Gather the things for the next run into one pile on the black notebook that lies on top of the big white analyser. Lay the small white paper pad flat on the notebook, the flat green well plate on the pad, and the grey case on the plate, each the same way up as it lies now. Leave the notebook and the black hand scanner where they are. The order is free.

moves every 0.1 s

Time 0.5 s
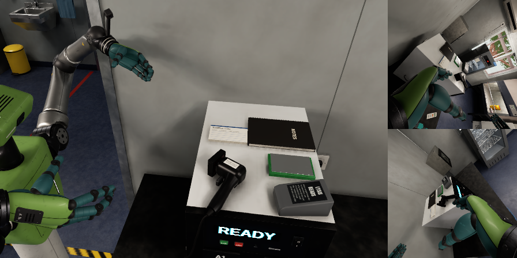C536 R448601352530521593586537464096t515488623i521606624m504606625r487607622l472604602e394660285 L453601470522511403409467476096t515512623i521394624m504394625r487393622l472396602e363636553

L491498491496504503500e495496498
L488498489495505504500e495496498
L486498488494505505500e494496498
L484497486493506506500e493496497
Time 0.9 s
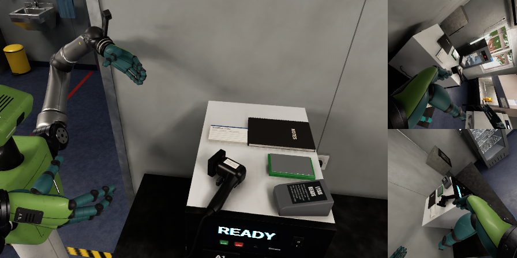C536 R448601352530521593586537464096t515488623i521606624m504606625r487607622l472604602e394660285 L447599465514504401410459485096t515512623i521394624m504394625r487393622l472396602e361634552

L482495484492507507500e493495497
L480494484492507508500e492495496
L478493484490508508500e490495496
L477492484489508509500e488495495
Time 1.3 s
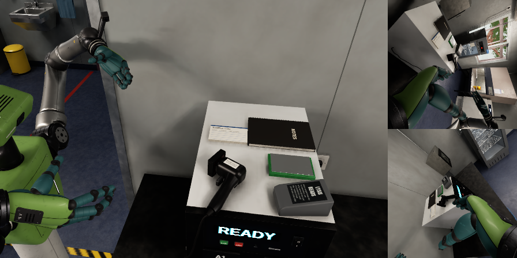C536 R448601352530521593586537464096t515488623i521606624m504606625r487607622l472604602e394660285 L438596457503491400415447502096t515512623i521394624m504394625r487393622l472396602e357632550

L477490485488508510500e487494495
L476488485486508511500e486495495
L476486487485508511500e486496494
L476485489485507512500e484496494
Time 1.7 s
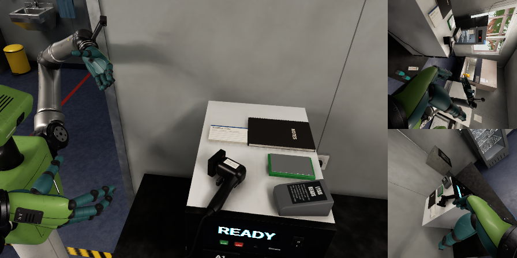C536 R448601352530521593586537464096t515488623i521606624m504606625r487607622l472604602e394660285 L427590451495470405426437524096t515512623i521394624m504394625r487393622l472396602e351630548

L477483491484507513500e483496493
L479482493483506513500e483497493
L481480496481506513500e482498493
L482479499480505513500e481498493
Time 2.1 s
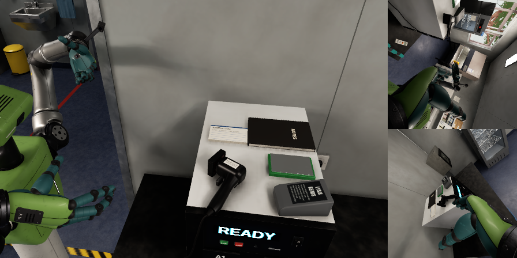C536 R448601352530521593586537464096t515488623i521606624m504606625r487607622l472604602e394660285 L418581449495445417443433547096t515512623i521394624m504394625r487393622l472396602e343628545

L485479502480504514500e481499492
L488479506479504514500e480500492
L490479509479503514500e480501492
L492480512479502514500e480502492
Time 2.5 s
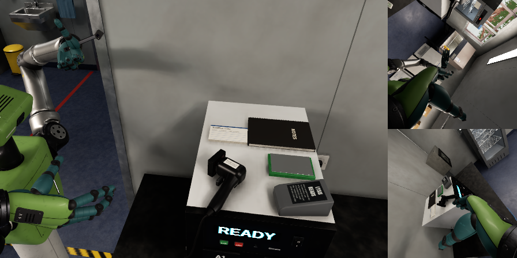C536 R448601352530521593586537464096t515488623i521606624m504606625r487607622l472604602e394660285 L413570453506422438460441570096t515512623i521394624m504394625r487393622l472396602e334628541

L494482515479502514500e481503492
L496484518478502514500e481504492
L498486520478501513500e481505492
L499488522478501513500e481505492
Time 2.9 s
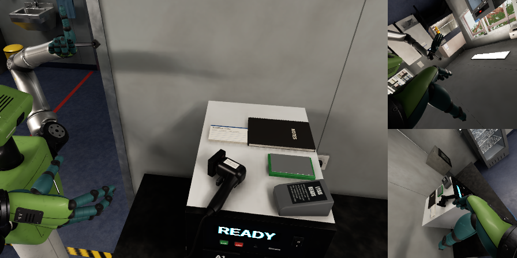C536 R448601352530521593586537464096t515488623i521606624m504606625r487607622l472604602e394660285 L412563462523409465472460587096t515512623i521394624m504394625r487393622l472396602e325629537

L499491523479501512500e482506492
L500493525479501511500e482507492
L501495525480501511500e484507492
L501497524481500510500
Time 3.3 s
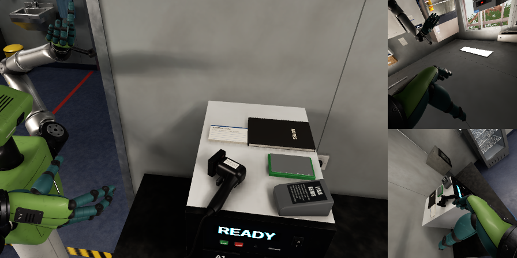C536 R448601352530521593586537464096t515488623i521606624m504606625r487607622l472604602e394660285 L413560474538408493479484596096t515512623i521394624m504394625r487393622l472396602e317632534

L500499523483500509500
L500501523484501509500
L500502521484501508500e488507494
L501503519485501507500e489506494
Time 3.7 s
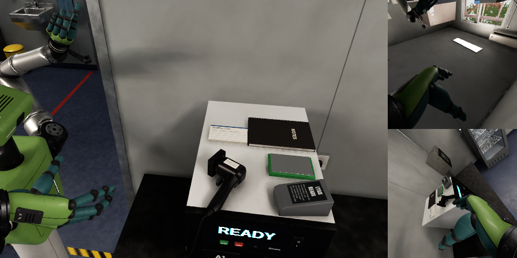C536 R448601352530521593586537464096t515488623i521606624m504606625r487607622l472604602e394660285 L413561484550414514481505598096t515512623i521394624m504394625r487393622l472396602e312635531

L501504517487501506500e490505493
L500504515489501505500e491505494
L499504513491500504500e492504495
L500503510493500503500e494503496
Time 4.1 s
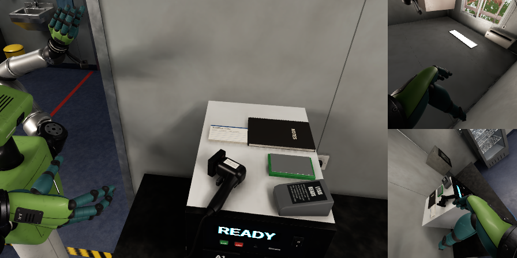C536 R448601352530521593586537464096t515488623i521606624m504606625r487607622l472604602e394660285 L414563491556421526481519596096t515512623i521394624m504394625r487393622l472396602e308637529

L500502507495500503500e495502497
L500502504496500502500
L500501502
hold
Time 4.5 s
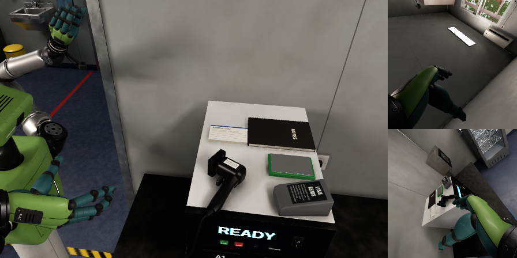C536 R448601352530521593586537464096t515488623i521606624m504606625r487607622l472604602e394660285 L414563493558424530481523595096t515512623i521394624m504394625r487393622l472396602e306638527

hold
hold
hold
L505501497501502502500e510503513
L511503492503504505500e519505523
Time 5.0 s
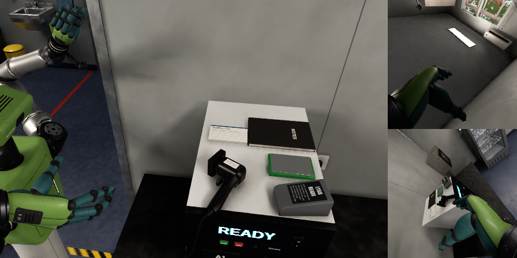C536 R448601352530521593586537464096t515488623i521606624m504606625r487607622l472604602e394660285 L415564492560425528482521596096t515512623i521394624m504394625r487393622l472396602e308638529

L517504488505506507500
L521504484506508509500
L523505481506509511500
L525506480506509512500
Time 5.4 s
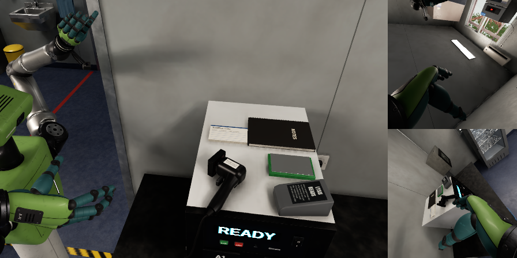C536 R448601353530521593586537464096t515488623i521606624m504606625r487607622l472604602e394660285 L425566484573433514491511599096t515512623i521394624m504394625r487393622l472396602e320637539

L525507480506508513500
L523508481506507513500
L520508483506506513500
L517508485505506512500
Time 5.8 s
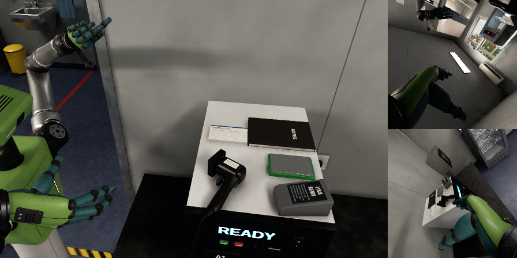C536 R448601352530521593586537464096t515488623i521606624m504606625r487607622l472604602e394660285 L436570475585448501500501600096t515512623i521394624m504394625r487393622l472396602e336635546

L513507488504505510500
L509505492503504507500
L504502496
hold
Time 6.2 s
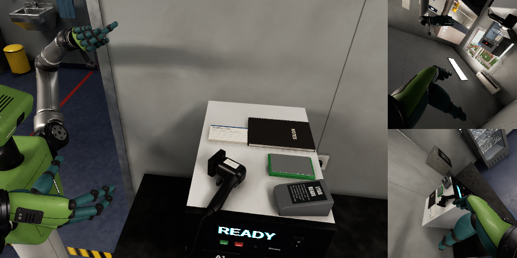C536 R448601352530521593586537464096t515488623i521606624m504606625r487607622l472604602e394660285 L439572472589455495504498600096t515512623i521394624m504394625r487393622l472396602e345634549

L500500499500500500500
hold
hold
Le505503503
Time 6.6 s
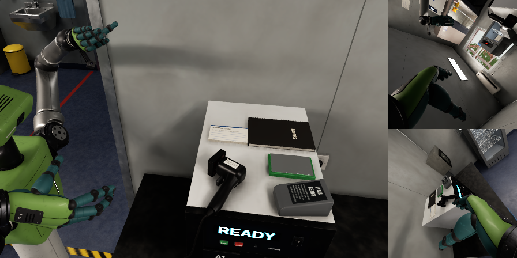C536 R448601352530521593586537464096t515488623i521606624m504606625r487607622l472604602e394660285 L439572472589456495504498600096t515512623i521394624m504394625r487393622l472396602e345634549

Le511506506
Le515508508
Le518509508
Le521510508
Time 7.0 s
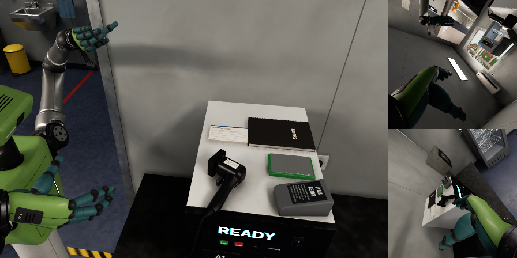C536 R448601352530521593586537464096t515488623i521606624m504606625r487607622l472604602e394660285 L439572472589456495504498600096t515512623i521394624m504394625r487393622l472396602e351637552

Le522510508
L500500500e524510508
Le524510507
Le523510505
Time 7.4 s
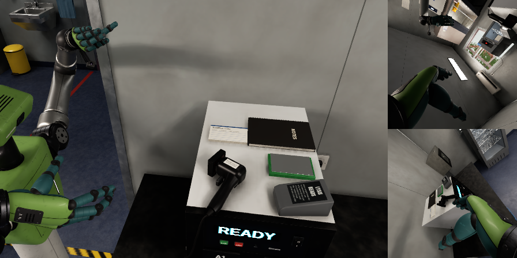C536 R448601352530521593586537464096t515488623i521606624m504606625r487607622l472604602e394660285 L439572472589456495504498600096t515512623i521394624m504394625r487393622l472396602e361641555

Le521509504
Le519508503
Le519507502
hold
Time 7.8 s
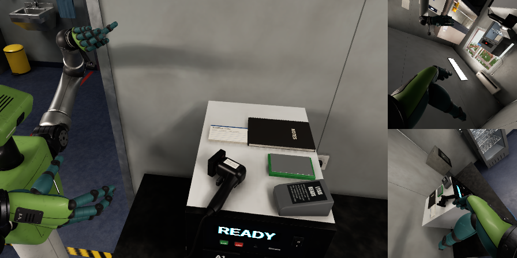C536 R448601352530521593586537464096t515488623i521606624m504606625r487607622l472604602e394660285 L439572472590456495504498600096t515512623i521394624m504394625r487393622l472396602e370645557

hold
hold
L498509506499500500500
L496519513498500501500
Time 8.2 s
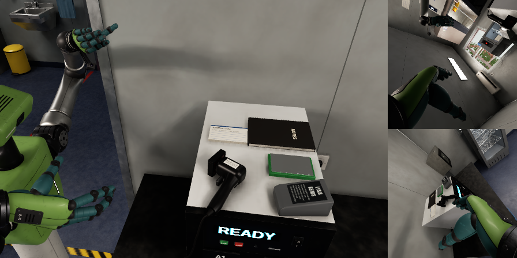C536 R448601352530521593586537464096t515488623i521606624m504606625r487607622l472604602e394660285 L439575474590456496504499600096t515512623i521394624m504394625r487393622l472396602e371647558

L495529520495500501500
L495537525493501500500
L497542529491501500500
L500542529490500500500
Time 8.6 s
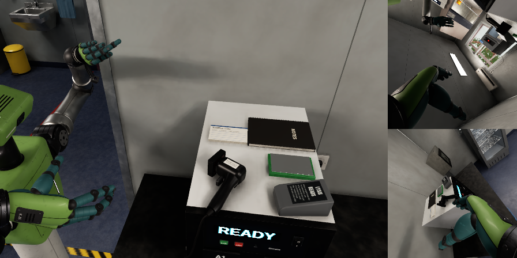C536 R448601352530521593586537464096t515488623i521606624m504606625r487607622l472604602e394660285 L437591485590456500505510599096t515512623i521394624m504394625r487393622l472396602e372670562

L502543528488500499500e503573498
L504542527487501499500e499573491
L507542527487501499500e496573484
L510542526486501498500e493570478
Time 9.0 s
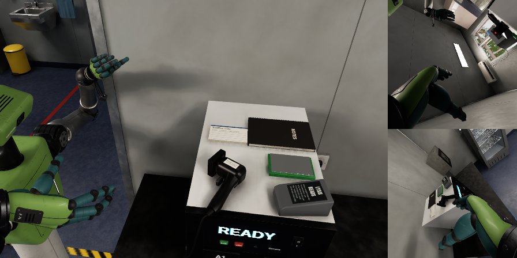C536 R448601352530521593586537464096t515488623i521606624m504606625r487607622l472604602e394660285 L439610498589454508507529595096t515512623i521394624m504394625r487393622l472396602e373702559

L513544524484501498500
L516544522483500498500
L522542517483500498500
L527541512484501498500e498547464
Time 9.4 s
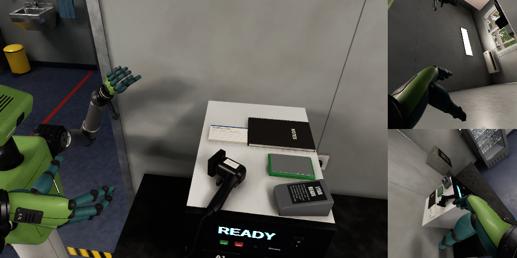C536 R448601352530521593586537464096t515488623i521606624m504606625r487607622l472604602e394660285 L448629507587454519509552585096t515512623i521394624m504394625r487393622l472396602e368730545

L531535504486500499500e515542461
L535529496488500500500e532539456
L539521484491500502500e548532452
L541514475495500505500e556522451
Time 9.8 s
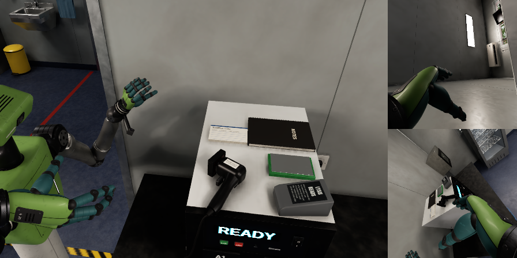C536 R448601352530521593586537464096t515488623i521606624m504606625r487607622l472604602e394660285 L463641503587459526509565575096t515512623i521394624m504394625r487393622l472396602e380747526

L539505469499501508500
L539499465503502511500
L537495464506503513500
L534493466508503514500e549476492
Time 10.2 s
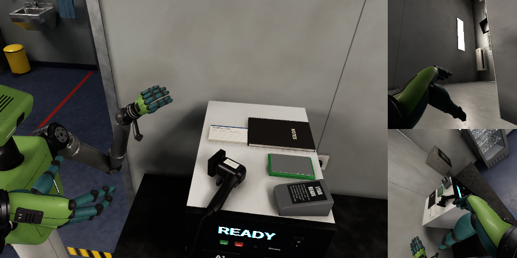C536 R448601352530521593586537464096t515488623i521606624m504606625r487607622l472604602e394660285 L480640488594472521500562578096t515512623i521394624m504394625r487393622l472396602e404746512

L531492468509503515500
L529493471509504516500
L526493475510504516500
L524494478510505515500
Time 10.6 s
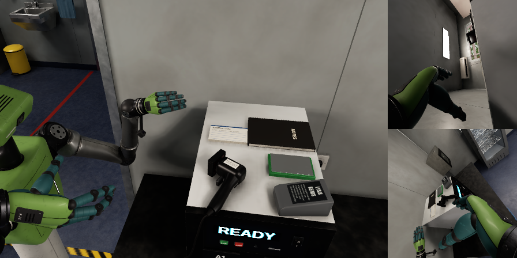C536 R448601352530521593586537464096t515488623i521606624m504606625r487607622l472604602e394660285 L493638474599491514492549587096t515512623i521394624m504394625r487393622l472396602e422732512

L523494480509505515500e528461507
L522495482509505516500e526461504
L521496483509505516500e523461503
L520498486509506515500e520463501
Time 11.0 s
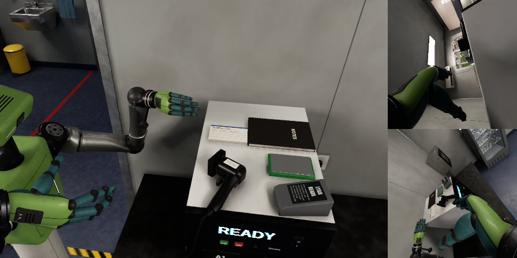C536 R448601352530521593586537464096t515488623i521606624m504606625r487607622l472604602e394660285 L503637465599513507489535593096t515512623i521394624m504394625r487393622l472396602e434715514

L520498487509506515500
L518499488509506515500
L518500488508506515500
L518501488508506515500
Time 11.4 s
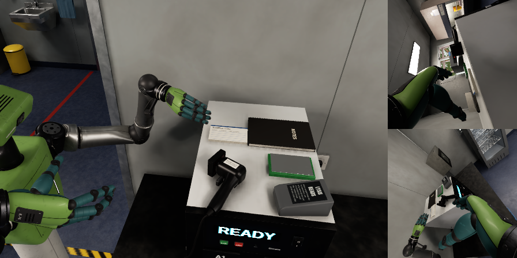C536 R448601352530521593586537464096t515488623i521606624m504606625r487607622l472604602e394660285 L511637459594534501492520598096t515512623i521394624m504394625r487393622l472396602e441699512

L518502488508507514500
L517503489508507514500
L517505490507507514500
L517505490507507513500
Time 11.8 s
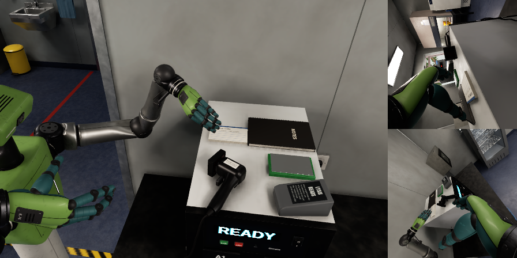C536 R448601352530521593586537464096t515488623i521606624m504606625r487607622l472604602e394660285 L518640454584554497500507600096t515512623i521394624m504394625r487393622l472396602e447686506

L513504492506505510500
L509503495504504508500
L504502497502502504500
hold
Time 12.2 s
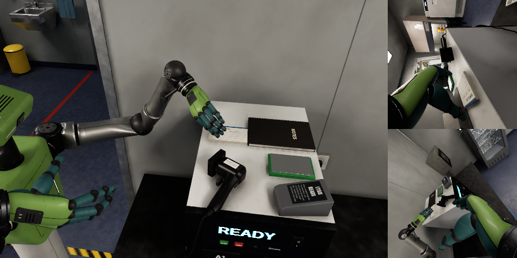C536 R448601352530521593586537464096t515488623i521606624m504606625r487607622l472604602e394660285 L521641452579562496504501600096t515512623i521394624m504394625r487393622l472396602e449679502

hold
L500501501500500500500
hold
L500500500i499500500m500507500r500502500
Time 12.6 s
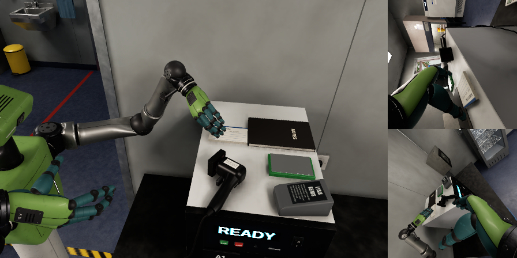C536 R448601352530521593586537464096t515488623i521606624m504606625r487607622l472604602e394660285 L521642452579562496504501600096t515512623i521394624m504394625r487393622l472396602e449679502

Li497500500m500533494r500520501l501508504
Li495500500m501555473r501552487l503537506
Li495500500m502550457r502562457l507561486
Lm502527461r502541447l506553460
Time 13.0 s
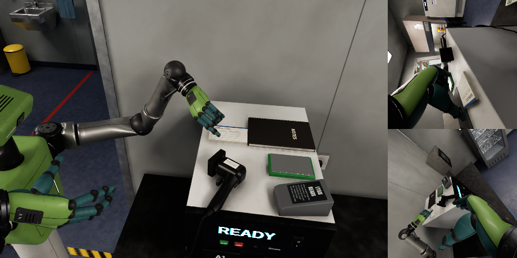C536 R448601352530521593586537464096t515488623i521606624m504606625r487607622l472604602e394660285 L521641452579562496504501600073t515512623i516395624m505453591r489456593l476449599e449679502

Ll505526456
Lm500502493r501501488l500503475
Lm500500495r500500498l500500492
Lr500500498
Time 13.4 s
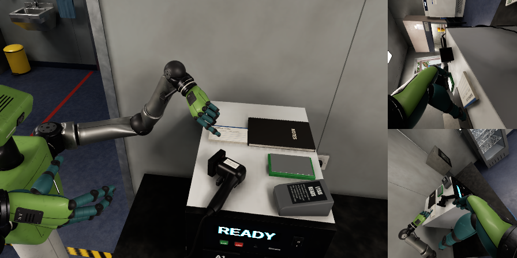C536 R448601352530521593586537464096t515488623i521606624m504606625r487607622l472604602e394660285 L521641452579562496504501600072t515512623i515395624m506456576r490460569l479462564e449679502

Ll501500498
Lr500500498
Lr500500498l500500498
Ll500500498
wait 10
L505508500t500498501i500502501
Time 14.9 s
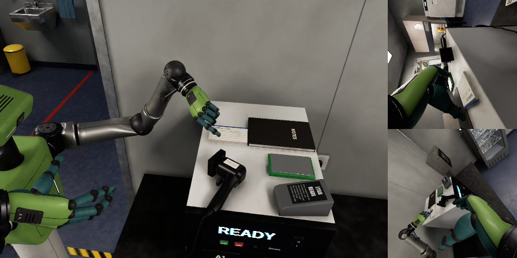C536 R448601352530521593586537464096t515488623i521606624m504606625r487607622l472604602e394660285 L521641452579562496504501600072t515512623i515395624m506456575r490460566l479462560e449679502

L509516499
L509519499
L505518500
L501515500
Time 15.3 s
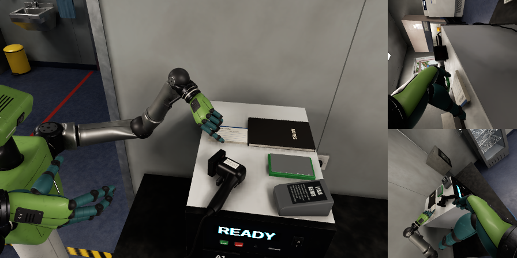C536 R448601352530521593586537464096t515488623i521606624m504606625r487607622l472604602e394660285 L524649451579562496504501600069t515510624i515396624m506456575r490460566l479462560e448684502

L500511500
hold
L500502500t501500500
hold
Lt502500500i501499500
Lt502495501i501503501
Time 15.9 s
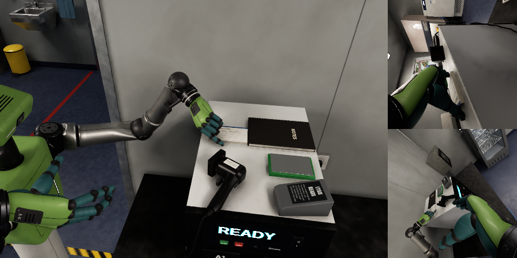C536 R448601352530521593586537464096t515488623i521606624m504606625r487607622l472604602e394660285 L524651451579561496504501600069t513510623i515396624m506456575r490460566l479462560e448687503

Lt502490501i501508501
Lt501487501i500512501
Li500514500
Lt502504501i501512500
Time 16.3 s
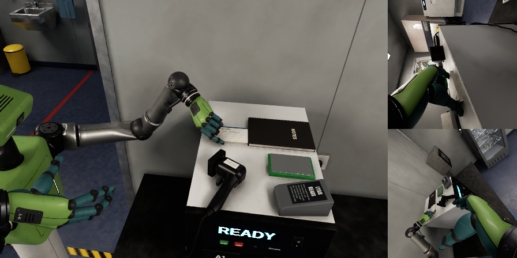C536 R448601352530521593586537464096t515488623i521606624m504606625r487607622l472604602e394660285 L524651452579561496504501600056t513502625i514405625m506456575r490460566l479462560e448687503

Lt502500501i501506502m500500499l500499499
Lt503491502i501508502m500500497r500500497l501500497
Lt503482503i502511502l501500497
Lt503484502i502512501m500500497r500500497l501500497
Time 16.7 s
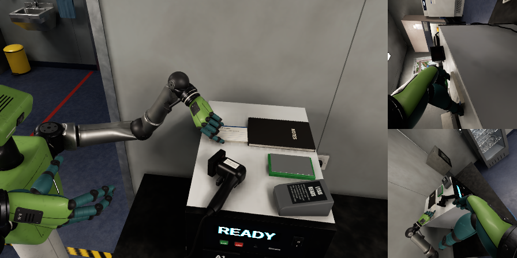C536 R448601352530521593586537464096t515488623i521606624m504606625r487607622l472604602e394660285 L524651452579561496504502600054t513502626i514409626m506456572r490460564l479461558e448687503

Li502514501m500500497r500500497l501500497
L501503499m500500497r500500497
Lm500500497r500500497l500500498
Lm500500497r500499497l500500498
